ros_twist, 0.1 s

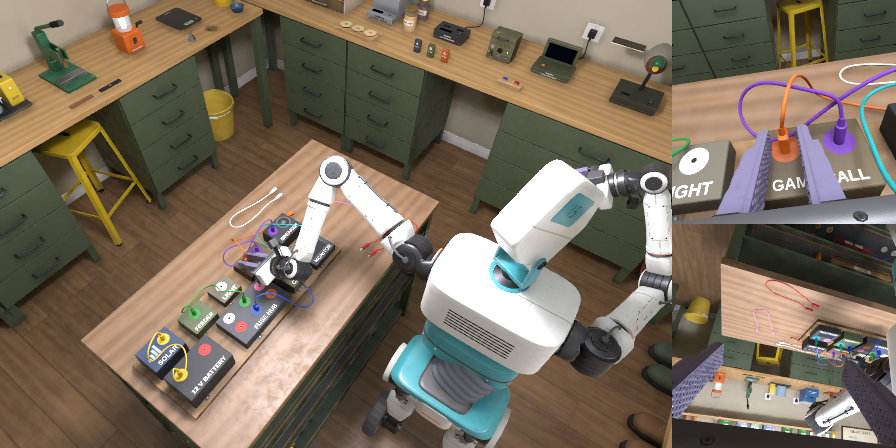R 381 21 381, -15 78 -61, -98 -19 0, 128. L -129 726 74, -1 85 -52, 100 1 0, 28. Base. Camera -679 -2 1325, 52 36 -77, 58 -82 1

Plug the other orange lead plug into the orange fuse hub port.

right_twist: {linear: {x: 0.000, y: 0.000, z: 0.000}, angular: {x: 0.00, y: 0.00, z: 0.00}}
right_gripper: {position: 0.128}
left_twist: {linear: {x: 0.001, y: -0.090, z: 0.108}, angular: {x: -0.05, y: -0.08, z: 0.00}}
left_gripper: {position: 0.028}
cmd_vel: {linear: {x: 0.000, y: 0.000}, angular: {z: 0.00}}
